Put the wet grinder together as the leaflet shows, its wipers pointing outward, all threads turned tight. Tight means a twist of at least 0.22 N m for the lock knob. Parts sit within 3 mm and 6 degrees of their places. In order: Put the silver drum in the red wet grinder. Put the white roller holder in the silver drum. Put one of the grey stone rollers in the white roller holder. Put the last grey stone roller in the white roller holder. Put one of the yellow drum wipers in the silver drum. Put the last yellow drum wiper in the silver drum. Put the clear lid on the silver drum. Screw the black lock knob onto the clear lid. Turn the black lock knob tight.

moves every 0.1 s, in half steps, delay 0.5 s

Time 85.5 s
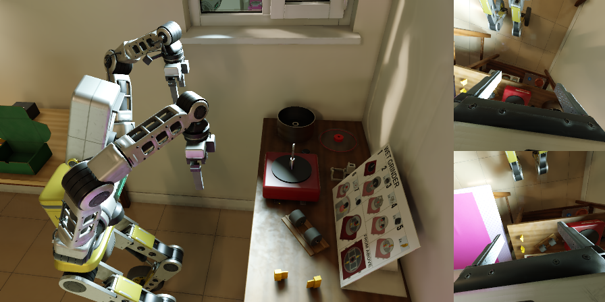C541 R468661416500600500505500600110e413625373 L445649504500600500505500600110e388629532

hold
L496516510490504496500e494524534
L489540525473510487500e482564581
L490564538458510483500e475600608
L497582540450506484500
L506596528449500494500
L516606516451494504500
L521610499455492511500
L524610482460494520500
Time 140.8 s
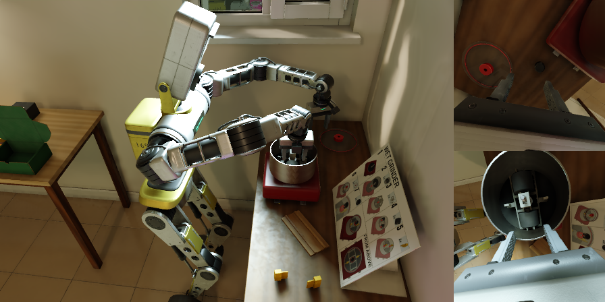C541 R544704471502598521600499495058e498627404 L581718536501600500402501478062e521666576

R479542388493444484495e450526428
R476540388490438482500e443530429
R472542390487434479500e435544427
R465544391483430477500e426548429
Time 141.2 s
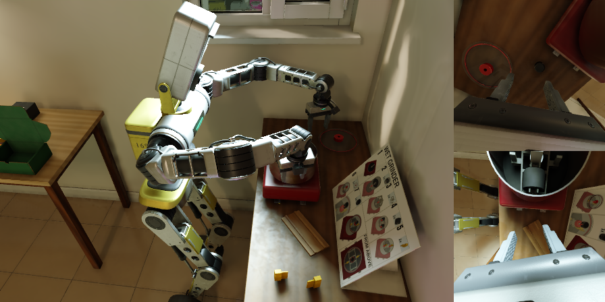C541 R539709446501598521597494522054e489631384 L581718536501600500402501478062e521666577

R460542393479428476495e415546435
R459544397476430476500e408552442
R455548401473432476500e404556452
R459546414473440479500e412552466
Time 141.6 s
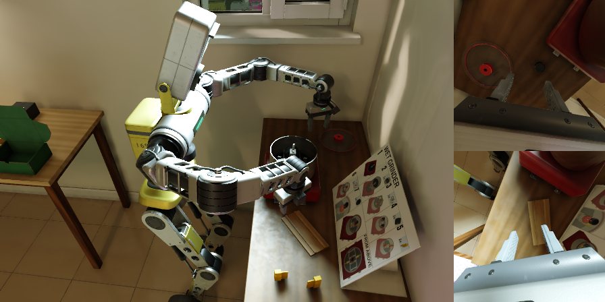C541 R535717424504598518581486557049e481637372 L581718536501600500402501478062e521666577

R467544431476452484500
R482532456484470490500
R494514483494488497500
hold
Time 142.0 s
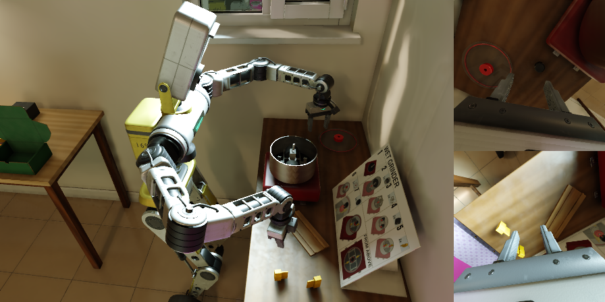C541 R525728398517598508531487594044e457651355 L581719536501600500402501478062e521666577

R501500501500500500500
R500498500
hold
R503508500500498500500
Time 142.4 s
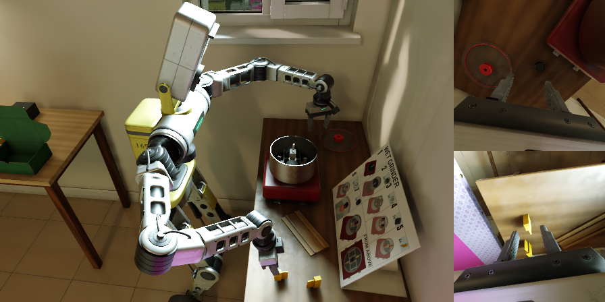C541 R519736386526597501501499600044e447656352 L581718536501600500402501478062e521666577

R506520500500492500500
R508532500500488500500
R511542500500490500500
R511542500500494500500
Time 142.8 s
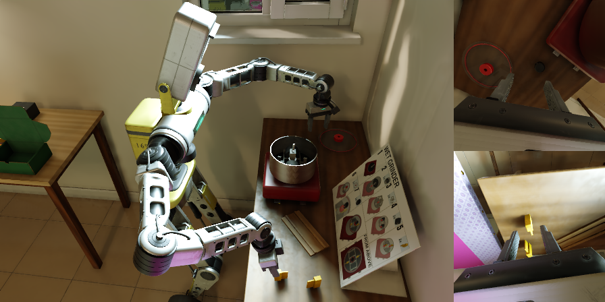C541 R519736385526597500500500600044e447656352 L581718536501600500402501478062e521666577

R508536500
R506522500
R503508500
R500502500
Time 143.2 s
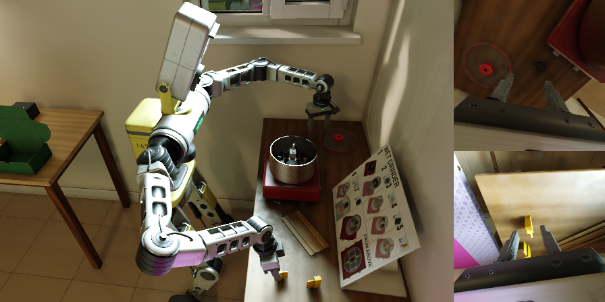C541 R520740385526597502494500600044e449657352 L581718536501600500402501478062e521666577

R500500500500500500460
R500500500500500500460
R500500500500500500467
hold
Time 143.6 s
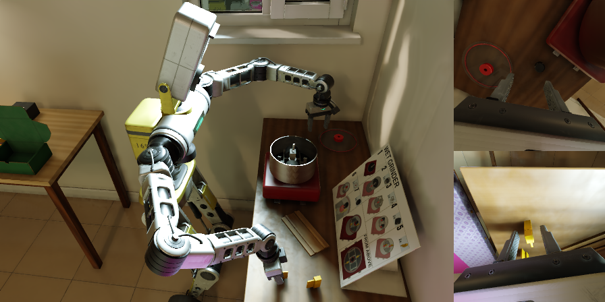C541 R522748385526597503492500600044e453660353 L581718536501600500402501478062e521666577

hold
R499494499
R496484499
R494474500
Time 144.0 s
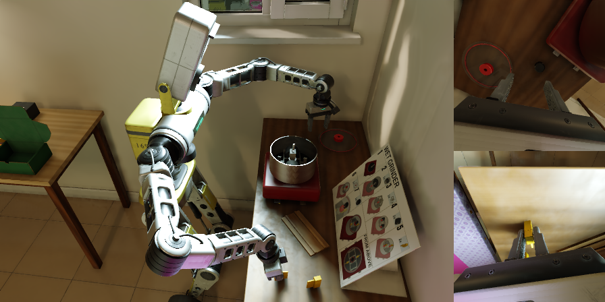C541 R522748385526597503492500600014e453660353 L581718536501600500402501478062e521666577

R492470500
R493470499
R494474500
R496482501
hold
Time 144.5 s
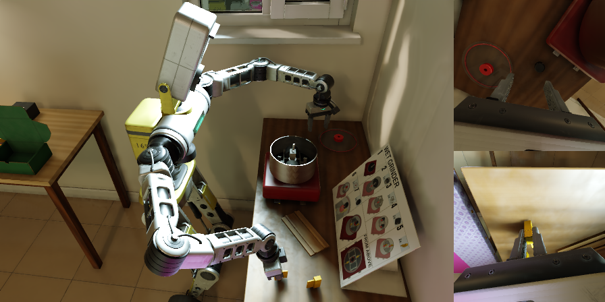C541 R522747385526597503492500600014e452659353 L581718536501600500402501478062e521666576

hold
R501498501
R507480516500502500500
R514458537499506499500
